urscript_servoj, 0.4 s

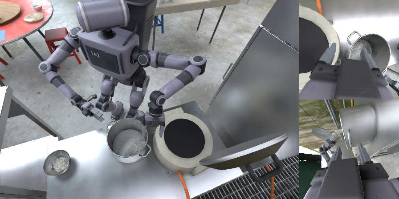R joints 64 23 -102 93 -133 -16 -75, 409 113 139, 15 99 -8, -1 -8 -100, 53. L joints 29 103 -32 124 -105 61 -117, 402 461 229, 49 14 -86, 45 -89 11, 79. Torso joints 269. Camera 695 554 974, -54 -22 -82, -42 91 3
servoj([1.1165, 0.4000, -1.7856, 1.6175, -2.3233, -0.2776, -1.3019]) # right
rq_move(112) # right
servoj([0.5108, 1.7977, -0.5621, 2.1641, -1.8325, 1.0566, -2.0392]) # left
rq_move(41) # left
set_torso([0.269])

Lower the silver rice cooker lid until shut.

servoj([1.1897, 0.5831, -1.8146, 1.8042, -2.3228, -0.2800, -1.2743]) # right
rq_move(92) # right
servoj([0.6352, 1.9716, -0.5548, 2.0782, -1.6948, 0.9919, -1.9497]) # left
